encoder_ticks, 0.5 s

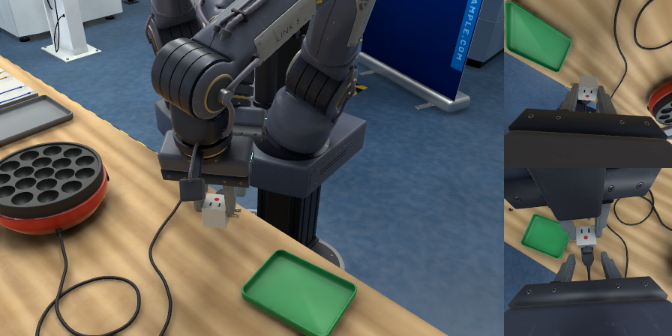R joints -61 49 -2 86 -37 41 54, 396 242 119, 44 25 -86, 49 -87 0, 48. L joints 6 24 3 87 -15 82 33, 441 268 127, -23 -12 -97, 50 -87 -1, 34. Torso joints 417. Camera 813 628 552, -64 -51 -58, -63 78 1
1352,2601,2031,3030,1628,2511,2658,48,2113,2324,2083,3034,1883,2984,2424,34,417

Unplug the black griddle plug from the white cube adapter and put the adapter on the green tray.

1356,2616,2027,3025,1624,2499,2660,8,2113,2323,2083,3033,1883,2984,2424,25,417
